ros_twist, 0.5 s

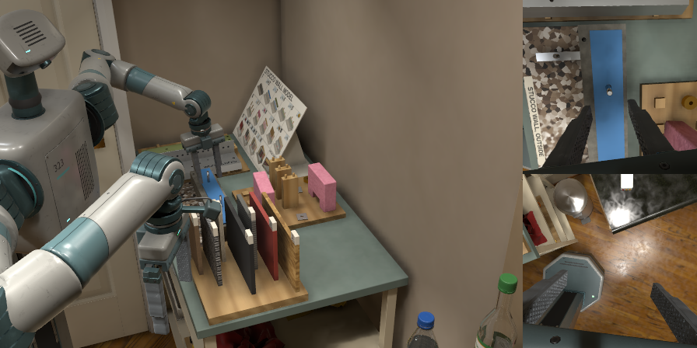R 439 -282 380, 0 0 -100, 0 -100 0, 128. L 248 602 104, 7 4 -100, 81 57 8, 55. Base. Camera 784 -1100 1146, -18 84 -51, 98 19 -4

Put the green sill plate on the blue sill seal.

right_twist: {linear: {x: 0.000, y: 0.000, z: 0.000}, angular: {x: 0.00, y: 0.00, z: 0.00}}
right_gripper: {position: 0.128}
left_twist: {linear: {x: -0.087, y: 0.140, z: 0.040}, angular: {x: -0.05, y: 0.02, z: 0.70}}
left_gripper: {position: 0.055}
cmd_vel: {linear: {x: 0.000, y: 0.000}, angular: {z: 0.000}}
